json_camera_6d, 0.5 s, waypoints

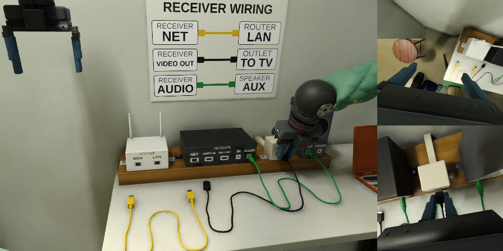R 276 83 744, -8 70 71, 99 -4 15, 19. L -304 -127 559, -1 93 36, 97 -7 21, 110. Camera 1213, 1 -93 -36
{"right": {"position": [0.276, 0.083, 0.744], "rotation": [-0.137, -0.712, 0.689, 0.988, -0.044, 0.151], "gripper": 0.019}, "left": {"position": [-0.304, -0.127, 0.559], "rotation": [-0.227, -0.348, 0.910, 0.974, -0.073, 0.215], "gripper": 0.110}}

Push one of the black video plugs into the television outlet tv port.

{"right": {"position": [0.274, 0.079, 0.755], "rotation": [-0.137, -0.716, 0.685, 0.988, -0.044, 0.151], "gripper": 0.000}, "left": {"position": [-0.304, -0.127, 0.559], "rotation": [-0.227, -0.348, 0.910, 0.974, -0.072, 0.215], "gripper": 0.110}}
